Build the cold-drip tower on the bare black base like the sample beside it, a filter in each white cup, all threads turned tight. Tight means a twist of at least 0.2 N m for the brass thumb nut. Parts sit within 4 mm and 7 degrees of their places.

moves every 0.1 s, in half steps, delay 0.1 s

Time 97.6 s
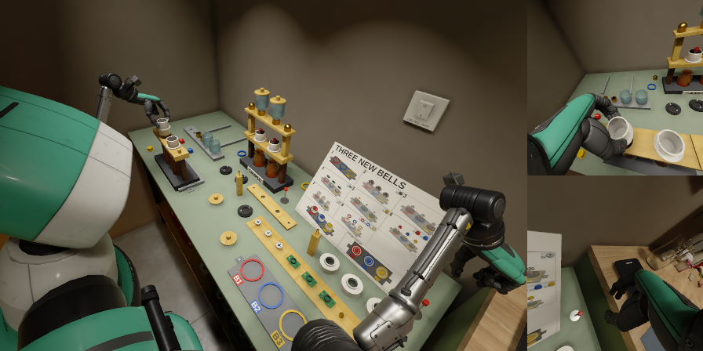C539 R615614315502600499596498473028t515525624i524569625m506568626r490540566l479539560e529599272 L401614477534593485461499408037t515482624i524430625m507430625r490457556l478458551e357629406

R498606516500516500500
R499604508500512500500
R500596506500508500500 Lt501488498i500503500m499508497
R499574502
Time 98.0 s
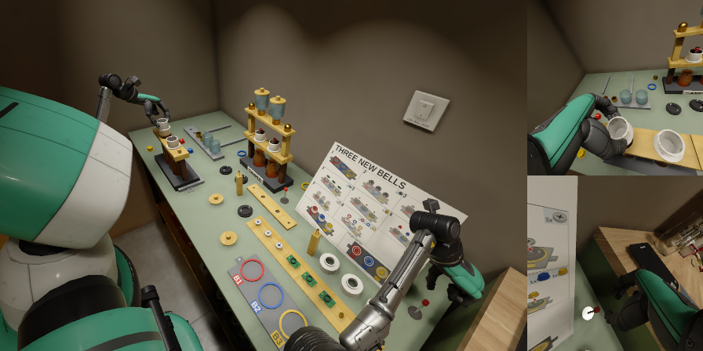C539 R615636318501600498593498463028t515525624i524569625m506568626r490540566l479539560e528609274 L401614476534593485461499408037t515482624i524430625m506430625r490457556l478458551e357629406

R500550500
R501524498
hold
R498498499
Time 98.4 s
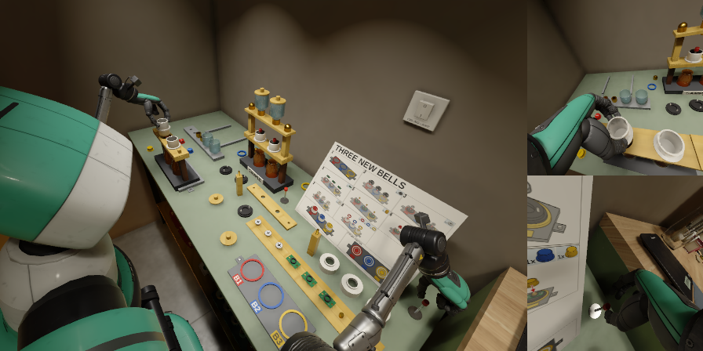C539 R615646319501600499592498462028t515525624i524569625m506568626r490540566l479539560e527614274 L401614476534593485461499408037t516482624i524429625m506430625r490457556l478458551e357629406

hold
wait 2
L499502497
L499504497501500498500
L499504497
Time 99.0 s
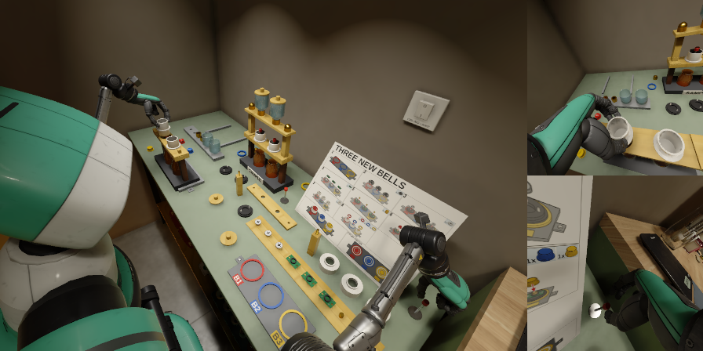C539 R615646319501600499592498462028t515525624i524569625m506568626r490540566l479539560e527615273 L401614476534593485461499408037t516482624i524429625m506430625r490457556l478458551e357629406

hold
L500504500
L500508500
L500510500
